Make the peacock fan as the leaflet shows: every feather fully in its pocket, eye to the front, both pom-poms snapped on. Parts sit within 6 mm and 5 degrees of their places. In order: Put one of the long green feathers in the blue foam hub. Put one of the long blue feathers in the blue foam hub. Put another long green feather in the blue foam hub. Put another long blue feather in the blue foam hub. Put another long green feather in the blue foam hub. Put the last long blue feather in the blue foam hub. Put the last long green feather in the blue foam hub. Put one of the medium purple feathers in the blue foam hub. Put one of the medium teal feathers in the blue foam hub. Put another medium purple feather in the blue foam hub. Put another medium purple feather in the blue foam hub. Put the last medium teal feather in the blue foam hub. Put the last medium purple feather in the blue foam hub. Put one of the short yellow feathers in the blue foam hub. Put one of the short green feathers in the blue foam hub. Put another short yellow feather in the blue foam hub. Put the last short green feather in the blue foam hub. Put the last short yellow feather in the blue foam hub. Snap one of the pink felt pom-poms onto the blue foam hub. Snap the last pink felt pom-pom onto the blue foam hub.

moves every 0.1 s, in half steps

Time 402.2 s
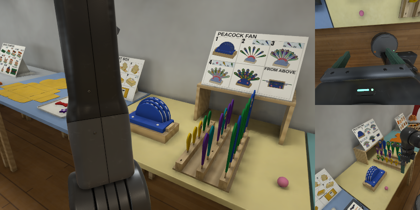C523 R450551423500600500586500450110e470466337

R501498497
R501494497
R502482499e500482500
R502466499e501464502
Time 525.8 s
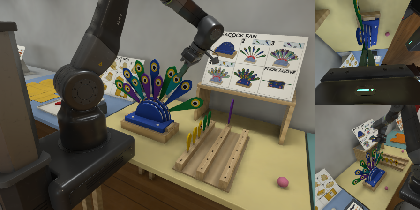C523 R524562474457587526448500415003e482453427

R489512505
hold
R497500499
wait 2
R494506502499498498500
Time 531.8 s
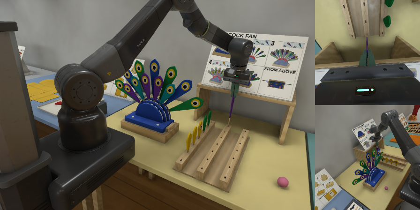C523 R593584483509598515415500552003e512482444

R488434474503482501500
R477438453504468507500
R468446437509456514500
R459452427515450521500
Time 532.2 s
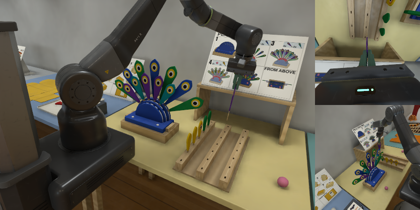C523 R588572472498598521404492528003e509474436

R450458421520446523500
R444460419524446522500
R435466424525448521500
R431472431527450521500
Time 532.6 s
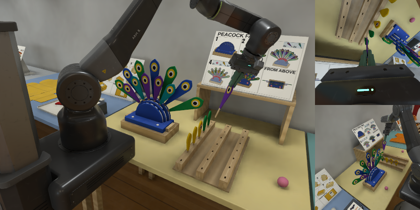C523 R576564455473591532404475487003e509469423

R428480445531450518500
R427488460534450517500
R426498479538452515500
R427508495541456517500
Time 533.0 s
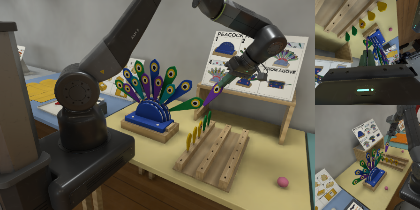C523 R561562448450577540419474448003e510468417

R428518516543458516500
R431526534544460514500
R436534551545464511500
R442540558542468508500
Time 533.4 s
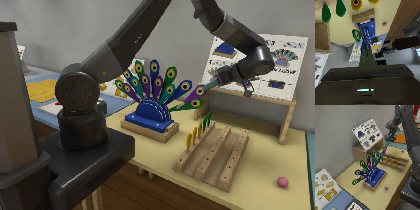C523 R547569456431557545440489421003e516474420

R450542555533478505500
R458538547521486500500
R468530531510494499500
R476520518504498499500
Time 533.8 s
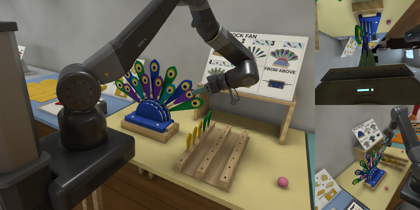C523 R539577465426550545448500415003e519479426

R485510507
hold
hold
hold
R493504504
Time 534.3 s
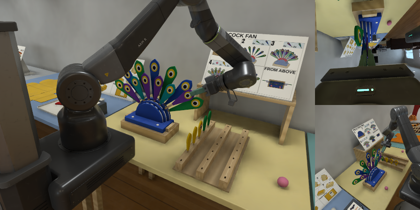C523 R538578466426550545448500415003e518479427

R486508509
R481512512
R478514511
R473522515
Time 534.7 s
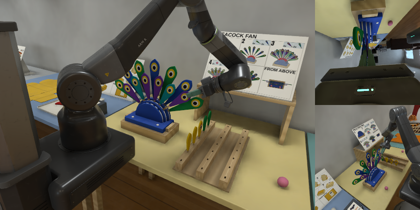C523 R534581468426550545448500415003e518480429

R470526518501502502500
R469526516
R475520514
R483510507
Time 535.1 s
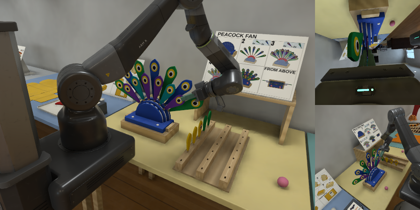C523 R529586472426549546447500415003e518481432

R492502502
hold
hold
R496500501500498500512
hold
